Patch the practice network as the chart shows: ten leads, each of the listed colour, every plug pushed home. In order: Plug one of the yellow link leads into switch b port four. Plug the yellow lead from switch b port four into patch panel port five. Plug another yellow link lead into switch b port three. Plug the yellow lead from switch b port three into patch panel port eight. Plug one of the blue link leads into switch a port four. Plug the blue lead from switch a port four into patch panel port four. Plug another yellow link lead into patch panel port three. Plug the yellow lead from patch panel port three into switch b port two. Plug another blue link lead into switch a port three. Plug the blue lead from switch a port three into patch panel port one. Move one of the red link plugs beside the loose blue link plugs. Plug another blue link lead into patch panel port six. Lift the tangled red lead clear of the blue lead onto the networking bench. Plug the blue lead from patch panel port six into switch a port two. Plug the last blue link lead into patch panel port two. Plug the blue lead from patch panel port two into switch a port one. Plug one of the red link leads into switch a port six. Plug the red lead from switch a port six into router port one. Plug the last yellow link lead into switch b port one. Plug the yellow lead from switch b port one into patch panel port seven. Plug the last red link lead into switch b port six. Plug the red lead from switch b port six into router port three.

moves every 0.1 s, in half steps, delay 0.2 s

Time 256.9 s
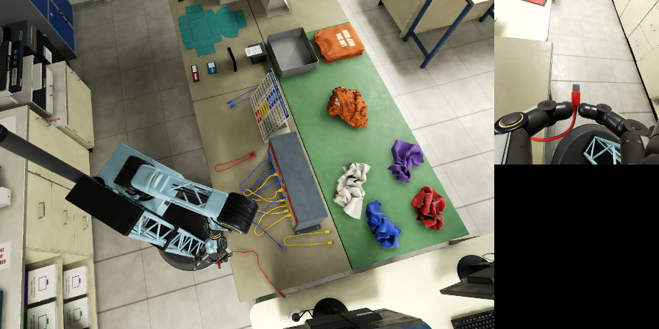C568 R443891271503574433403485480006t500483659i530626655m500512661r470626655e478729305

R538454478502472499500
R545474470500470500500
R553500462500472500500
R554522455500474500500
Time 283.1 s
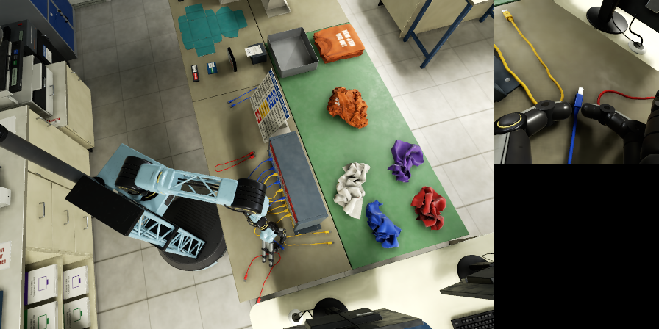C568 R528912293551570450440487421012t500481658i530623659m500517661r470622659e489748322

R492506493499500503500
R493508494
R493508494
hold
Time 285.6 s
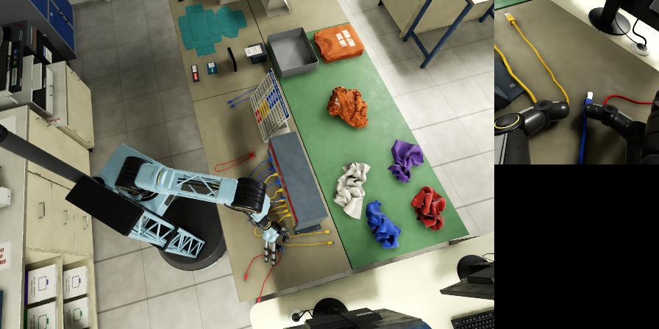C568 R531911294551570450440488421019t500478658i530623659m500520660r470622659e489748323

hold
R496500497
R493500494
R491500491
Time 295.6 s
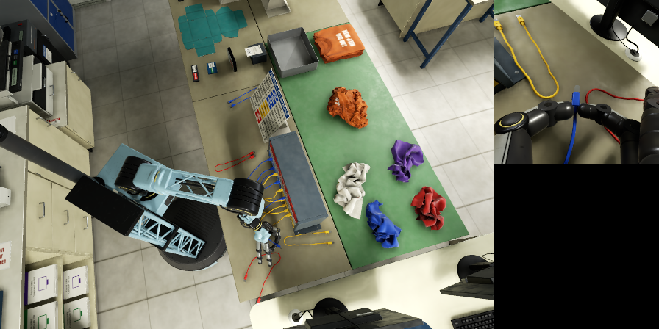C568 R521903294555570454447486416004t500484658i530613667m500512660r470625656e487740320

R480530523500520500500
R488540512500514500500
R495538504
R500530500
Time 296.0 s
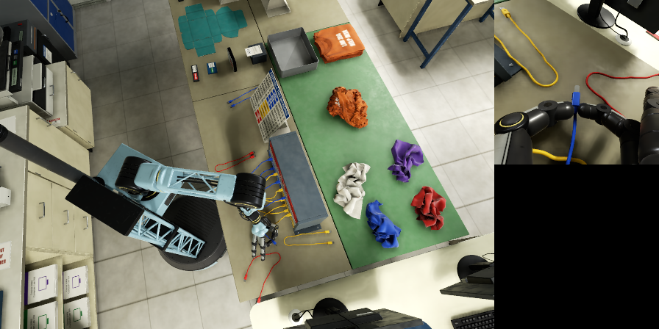C568 R515908299546570445434486427004t500484658i530613667m500512660r470625656e490747327

hold
R500504500
R500500500
hold
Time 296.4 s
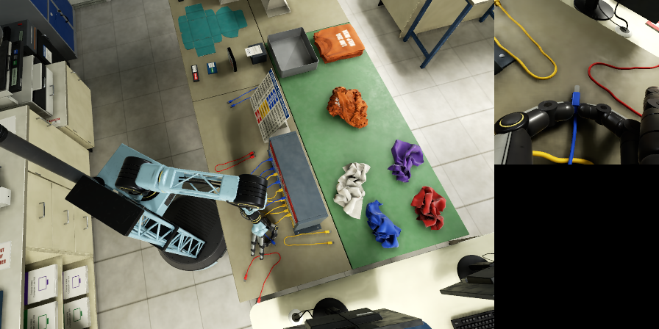C568 R515913300545570444432486428004t500484658i530613667m500512660r470625656e491751327

Rt500512493i500504497m500480488r500501499
Rt500504498i500501499m500493497r500501500
Rt500499500i500499500m500500501
Rm500501500r500499501
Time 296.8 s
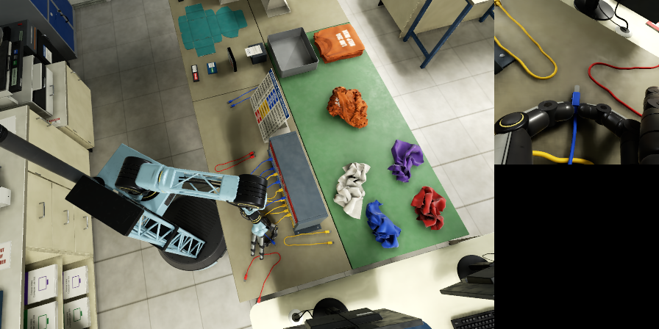C568 R515913300545570444432486428004t500484658i530614666m500512660r470626656e491751327

Rt500499500
R500498500t500498500i500497502m500502500
Rt500496500m500504500
Rt500493500i500502499m500508500
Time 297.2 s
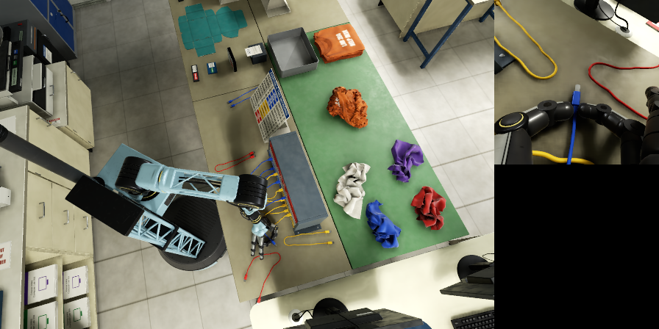C568 R515914300545570444432486428005t500483658i530612667m500512661r470625656e491751327

Rt500495500i500509494
R500500500i500512491
Ri500509492
Ri500506495
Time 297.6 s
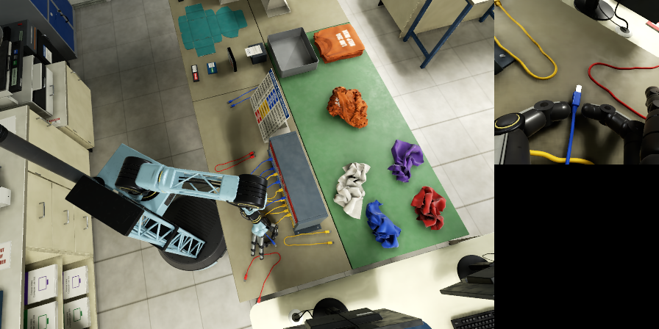C568 R515913300545570444432486428018t500478658i530616664m500519661r470625657e491751327

hold
Ri500502498
hold
R500498500i500501499
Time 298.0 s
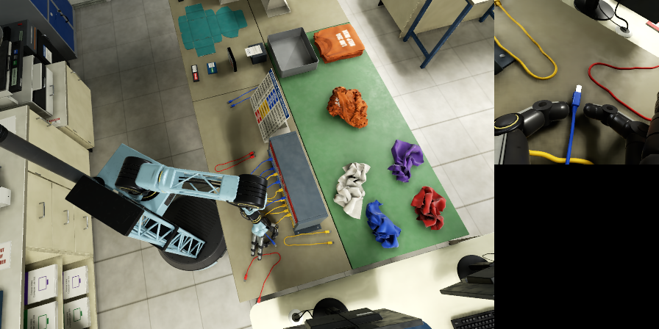C568 R515913300545570444432486428020t500477658i530624658m500520661r470625657e491751327

R500496500i500504496
R500494500
R500494500
R498490501
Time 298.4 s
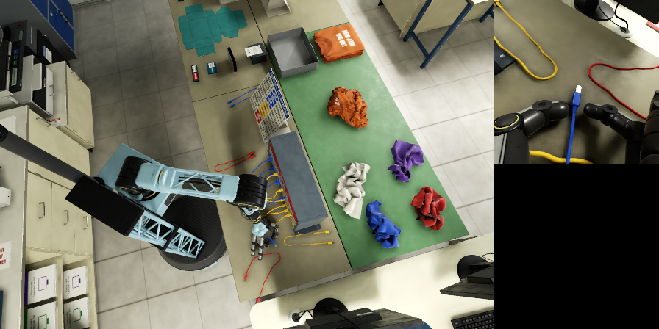C568 R515913300545570444432486428020t500477658i530622660m500520661r470625657e491750327

R498486501i500503497
R498482501
R500482500i500503497
Ri500503497
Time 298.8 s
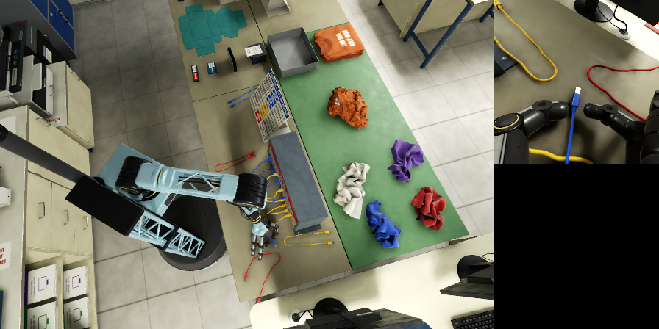C568 R515911300545570444432486428020t500477658i530622660m500520661r470625657e490748327

hold
hold
Ri500503497
R500500500498502501500
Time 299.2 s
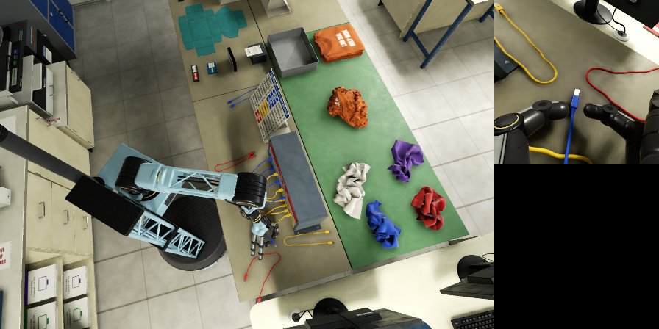C568 R515909300545570444432486428020t500477658i530621661m500520661r470625657e490746327

R504500500497508499500
R510500502496514495500i500503497e505512515
R514502502492520493500e508520516
R517502503490524494500i500503497e509524524
R520502504490526494500i500503497e510524531
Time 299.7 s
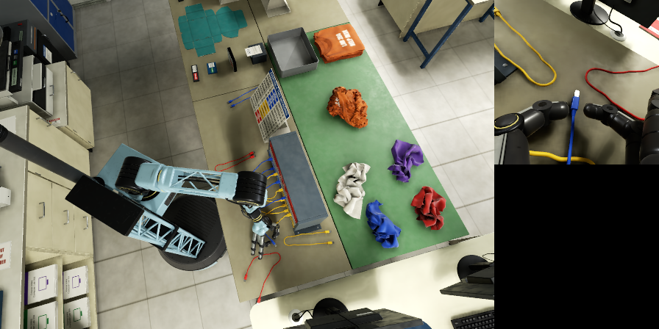C568 R517909300542568440428486433020t500477658i530619662m500520661r470625657e491748330

R517504503490524494500i500506494
R514504502493520494500
R511504504494516496500
R507510501495512498500
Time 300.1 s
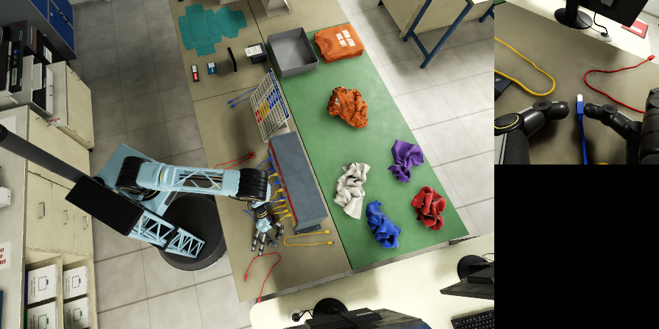C568 R520909300535562430418485445020t500477658i530617663m500520661r470625657e492752334

R503514501
R502510499499504498500
R500504500
R501502502500500500500
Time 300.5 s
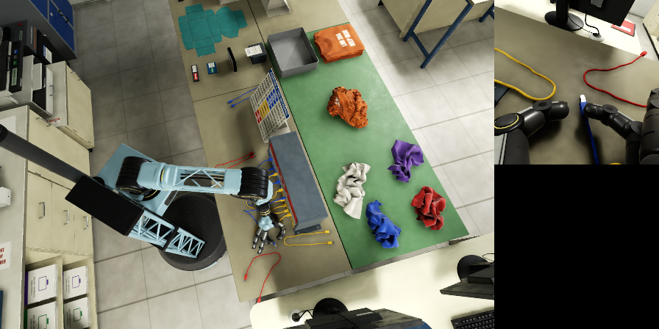C568 R521911300530560425413485453020t500477658i530619662m500520660r470625657e493756337

hold
hold
R496500497
R494500496m500500499
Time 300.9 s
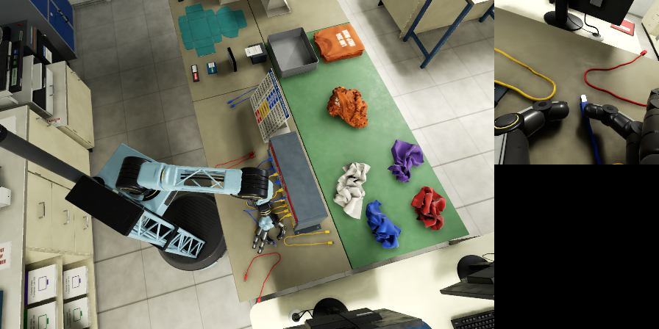C568 R522912300529559425412486454021t500477658i530619662m500521660r470625657e493757337

R490500494
R490500494
R492498493
R492498493m500500501
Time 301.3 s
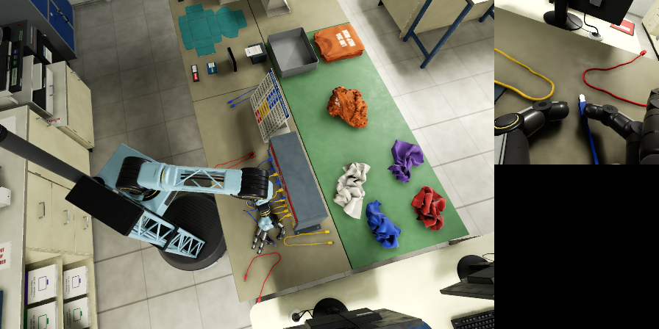C568 R520912299530559425412485454020t500477658i530619662m500521659r470625657e493756336

R492500493
R490502494
R490504494
R490504494
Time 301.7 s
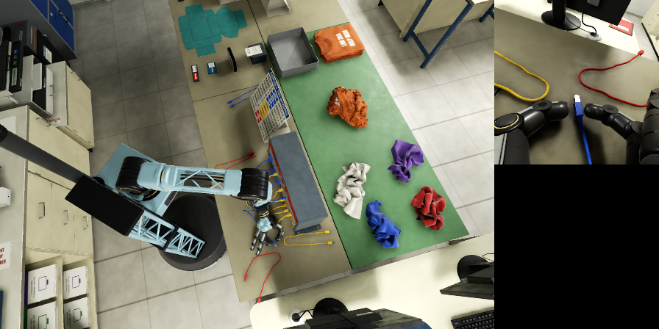C568 R519911298530559425412486454021t500477658i530619662m500521660r470625657e493756335

R493506494
R494506496
R496504495
R496502497
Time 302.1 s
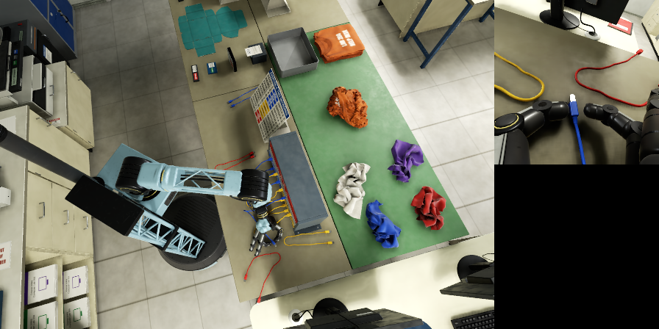C568 R517913297530559425412486454020t500477658i530619662m500521660r470625657e493757335

hold
hold
hold
hold
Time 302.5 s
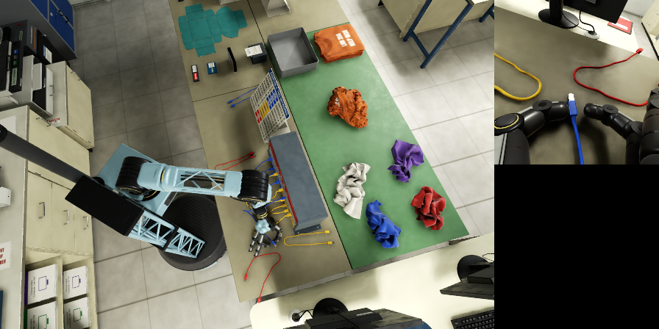C568 R516913296530559425412486454020t500477658i530619662m500521660r470625657e493758334

R500498500
R504490500
R508482503
R519482511
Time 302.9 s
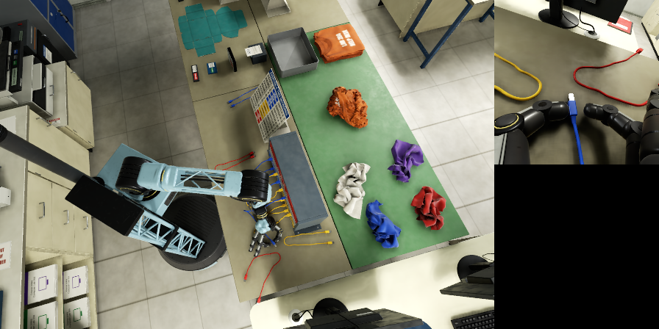C568 R517913296530559425412486454020t500477658i530619662m500521660r470625657e493758335

R525490519
R524502518
R511510510
R504510503
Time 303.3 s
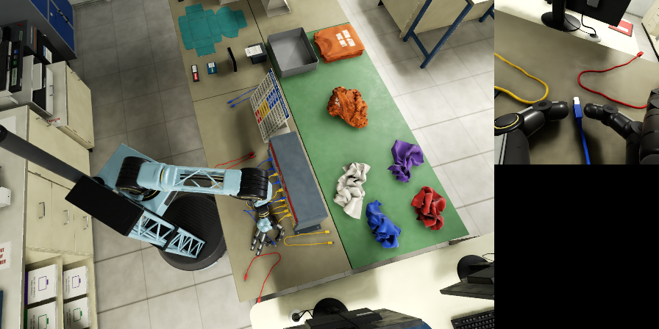C568 R521910299530559425413486454020t500477658i530619662m500521660r470625657e493755337

hold
R497502499
R494500496
R490500494
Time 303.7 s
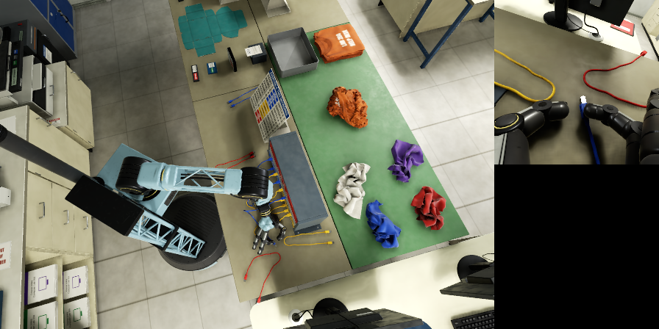C568 R521912299530559425412486454020t500477658i530619662m500521660r470625657e493756337

R490500494
R492502493
R493502494
R493504494
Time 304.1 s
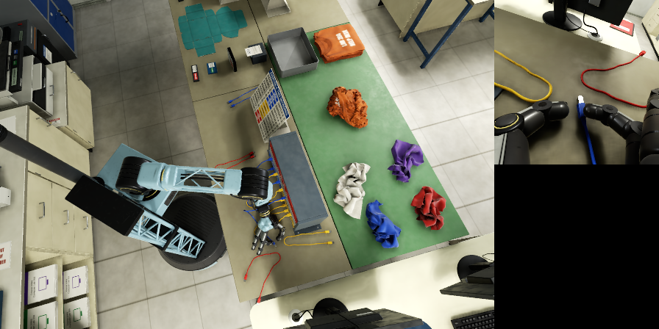C568 R520911298530559425413485454020t500477658i530619662m500520660r470625657e493756336

R493504494
R493504494
R496504495
R496504495
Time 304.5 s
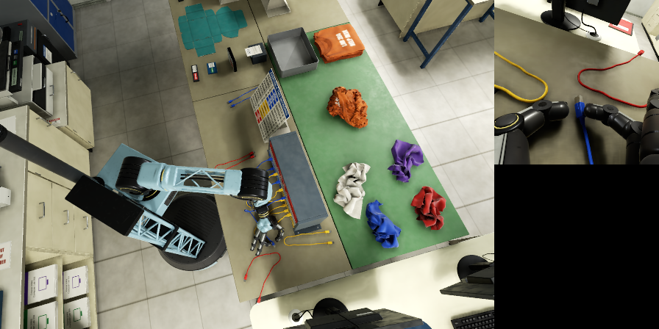C568 R518912297530559425412486454021t500477658i530619662m500521660r470625657e493757336

R496502497
hold
hold
hold
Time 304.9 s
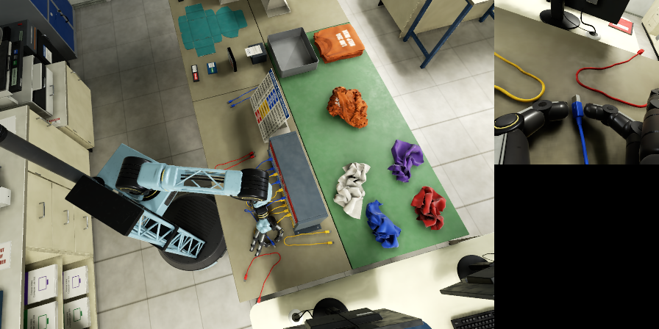C568 R518913296530559425412486454020t500477658i530619662m500521660r470625657e493757335

hold
hold
hold
hold
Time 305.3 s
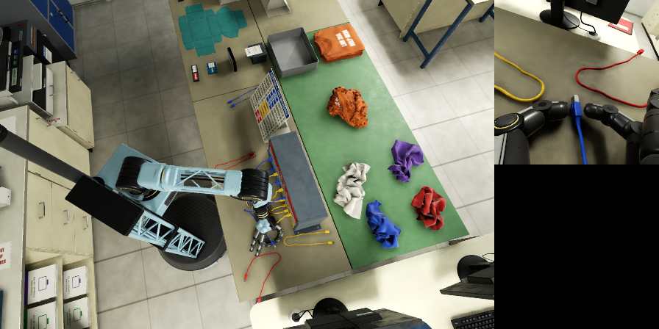C568 R518913296530559425412486454020t500477658i530619662m500521660r470625657e493757335

hold
R504488503
R508478507
R520480515
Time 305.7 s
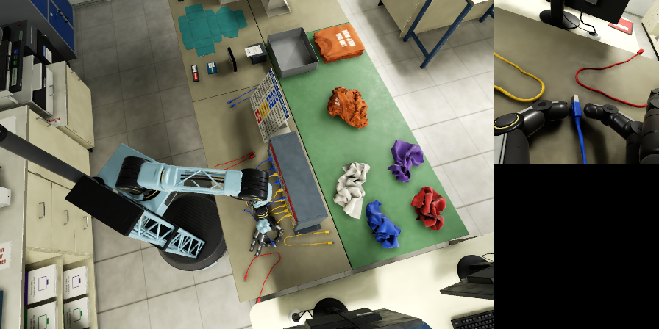C568 R518913296530559425412486454020t500477658i530619662m500521660r470625657e493757335

R528490522e500492509
R526502518e502506508
R515508513e502512504
R504508505
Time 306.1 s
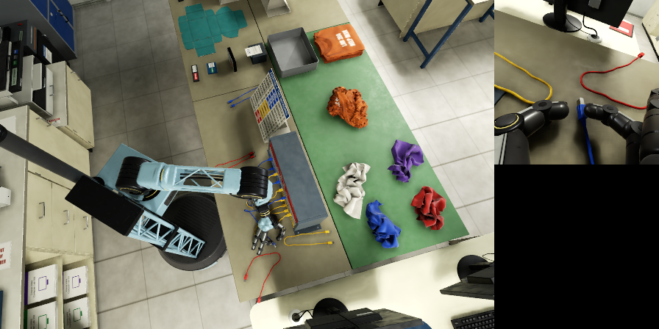C568 R521909299530559425412486454020t500477658i530619662m500521660r470625657e493754337

R500506500
R496502497
R494502496
R494500496
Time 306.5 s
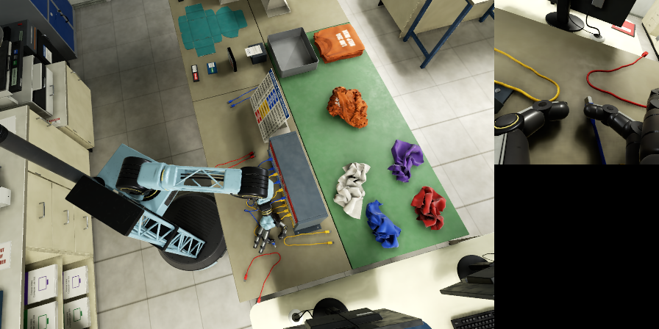C568 R523911300530559425412485454020t500477658i530619662m500521660r470625657e493756337

R493500494
R493500494
R490502494
R490504494
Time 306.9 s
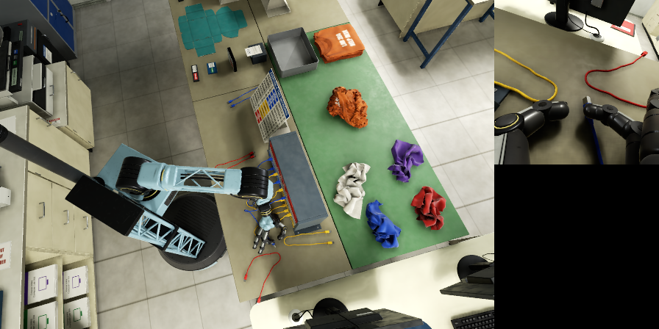C568 R522911300530559425412486454020t500477658i530619662m500520660r470625657e493756336

R490506494
R493506494
R496504495
hold
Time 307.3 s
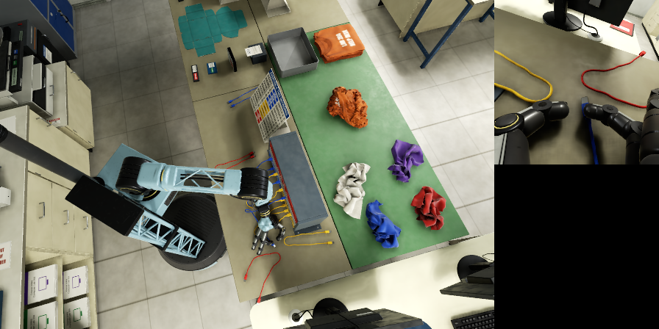C568 R520912298530559425413485454020t500477658i530619662m500521660r470625657e493756336

hold
hold
hold
hold
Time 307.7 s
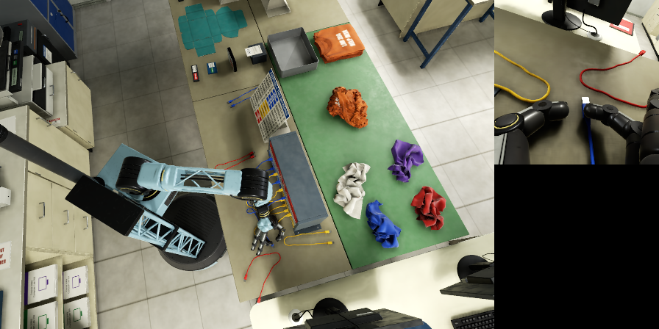C568 R520912298530559425412486454020t500477658i530619662m500521660r470625657e493757336

R498498501
R495486503501498502500
R487470506504496503500
R472462511509492505500
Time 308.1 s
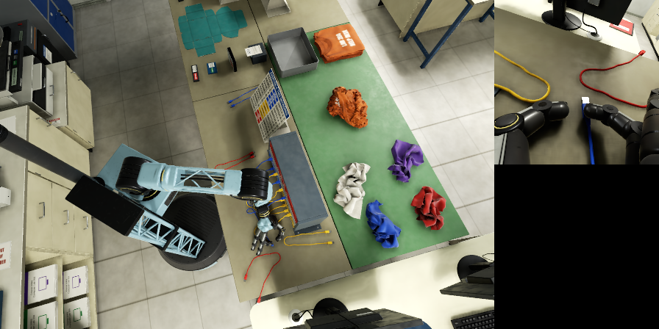C568 R519911298530560425413485453020t500477658i530619662m500521660r470625657e493756336

R458464518515490508500
R454472520515488508500
R463478515512490507500
R477490508
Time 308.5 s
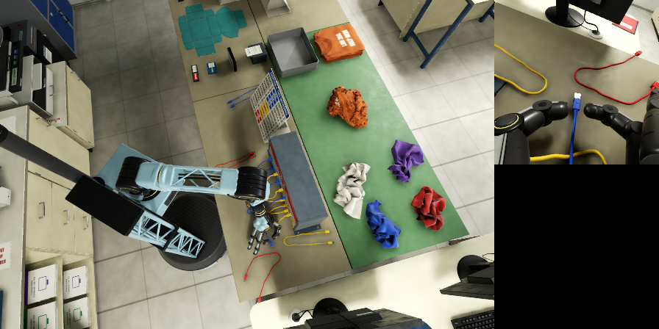C568 R512904301532567433417486446020t500477658i530619662m500521660r470625657e490744333

R493496503504500503500
hold
hold
R508514489500504500500
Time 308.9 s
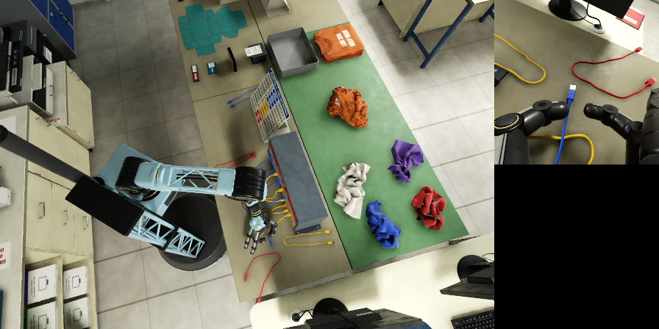C568 R509903303532570436418486444020t500477658i530619662m500521660r470625657e489741331

R517532481500508500500
R520542477500510500500e507542481
R516540483500508500500e507542486
R508534489
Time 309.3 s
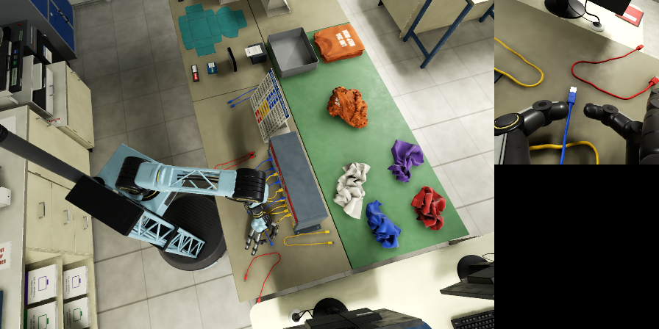C568 R512908300529570434416485448020t500477658i530619662m500521660r470625657e490746330

R504526494
R501514497
hold
hold
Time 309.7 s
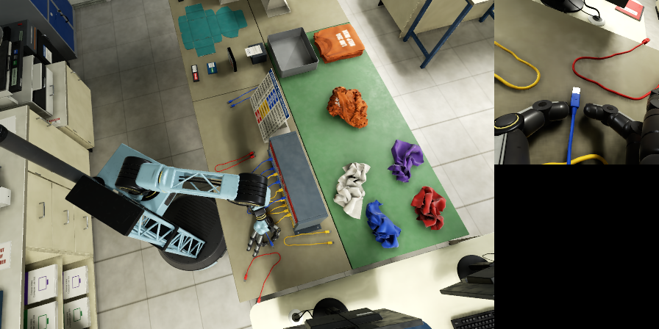C568 R514914298527570434415485450020t500477657i530619662m500521660r470625657e491751329

Rt500503501m500496500
Rt500505501m500495500
Rm500495500
Rt500504500m500495500
Rt500503500m500495500
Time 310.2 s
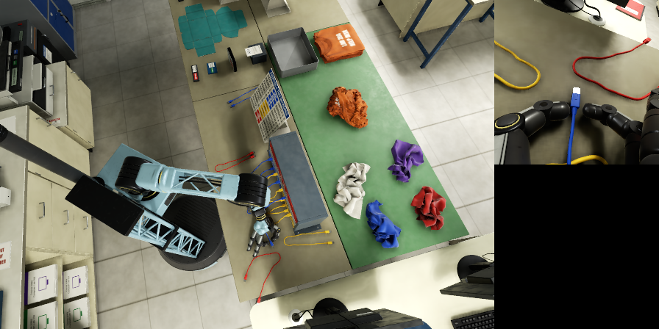C568 R514914298528570434415486449015t500479658i530619662m500518660r470625657e491751329

Rt500503500m500495500
Rt500502498i500505495m500495497r500499501
Rt500507494i500502498m500487491r500494505
Rt500513491i500499501m500478485r500493506
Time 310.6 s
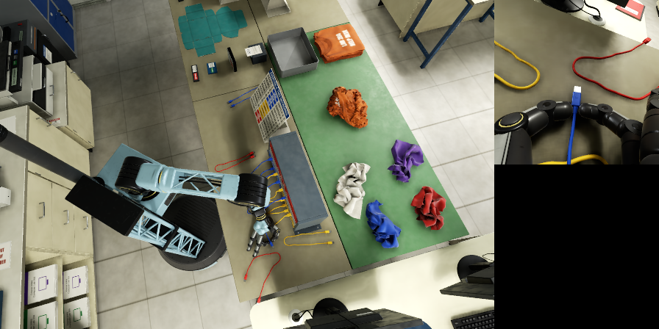C568 R513914298528570434415486449006t500483658i530619662m500513661r470625657e491751329

Rt500511493i500495504m500482488r500492506
Rt500508495i500493505m500487492r500492506
Rt500506496i500493505m500490494r500492506
Rt500508495i500494504m500487492r500492505
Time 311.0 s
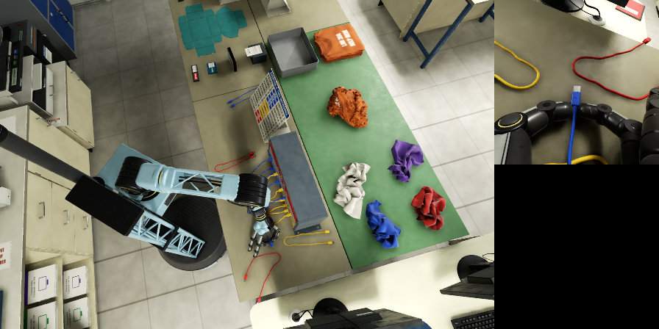C568 R513914298527570434415486449006t500482658i530615665m500512660r470617663e491751329

Rt500510494i500494504m500485490r500492505
Rt500511493m500482489r500492505
Rt500513492m500480487r500492505
R499492503t500514491m500478485r500492505
